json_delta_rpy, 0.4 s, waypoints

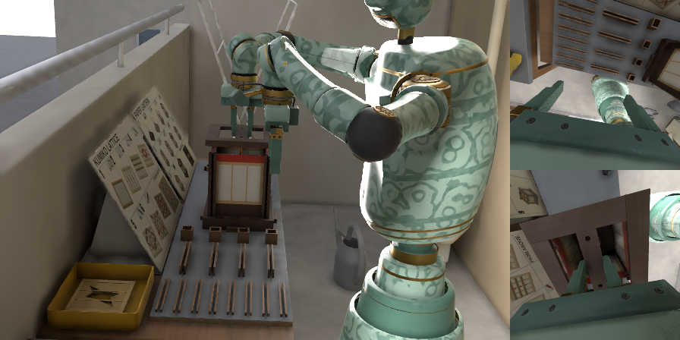R 479 -29 1016, 0 0 -100, -100 -4 0, 29. L 392 298 1044, 0 0 -100, 5 -100 0, 110. Base. Camera 397 1537 1415, 3 -95 -31, -100 -4 4

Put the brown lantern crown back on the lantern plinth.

{"right": {"position": {"x": -0.4, "y": 0.2, "z": -2.6}, "rotation": {"roll": 0.1, "pitch": -0.1, "yaw": 0.0}, "grip": 0.18}, "left": {"position": {"x": -0.1, "y": -0.2, "z": 0.1}}}
